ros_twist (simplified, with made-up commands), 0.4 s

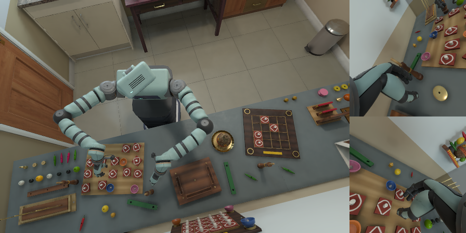R 622 -236 147, 0 1 -100, 91 -41 0, 29, tips 12 19 105, 20 60 105, 6 60 105. L 659 92 148, 0 1 -100, -85 52 0, 29, tips 12 -19 105, 20 -60 106, 6 -60 105. Base. Camera 655 267 1182, -35 -7 -94, -2 100 -7

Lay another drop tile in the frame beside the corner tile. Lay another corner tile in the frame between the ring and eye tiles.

right_twist: {linear: {x: 0.000, y: 0.002, z: 0.001}, angular: {x: 0.00, y: 0.00, z: 0.00}}
right_gripper: {position: 0.029}
right_thumb: {thumb_x: 0.000, thumb_y: 0.000, thumb_z: 0.000}
right_index: {index_x: 0.000, index_y: 0.000, index_z: 0.000}
right_middle: {middle_x: 0.000, middle_y: 0.000, middle_z: 0.000}
left_twist: {linear: {x: 0.000, y: 0.002, z: 0.000}, angular: {x: 0.00, y: 0.00, z: 0.00}}
left_gripper: {position: 0.029}
left_thumb: {thumb_x: 0.000, thumb_y: 0.000, thumb_z: 0.000}
left_index: {index_x: 0.000, index_y: 0.000, index_z: 0.000}
left_middle: {middle_x: 0.000, middle_y: 0.000, middle_z: 0.000}
cmd_vel: {linear: {x: -0.005, y: -0.072}, angular: {z: -0.134}}
